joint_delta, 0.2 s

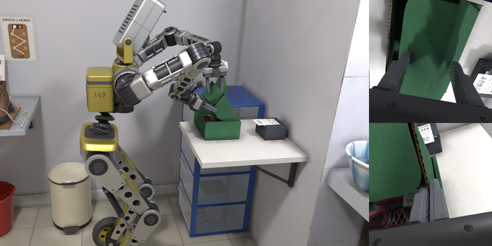R joints 123 10 -130 132 -143 83 138, 453 -59 154, 90 -1 -43, -2 -100 -1, 2. L joints 120 20 -110 85 -67 82 -30, 489 73 211, 12 1 -99, 99 1 12, 57. Torso joints 343. Base. Camera -43 -1597 722, 21 90 -37, 98 -21 5

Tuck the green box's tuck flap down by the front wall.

R501502501502497497500498 L490498494500488485506499 B500500500
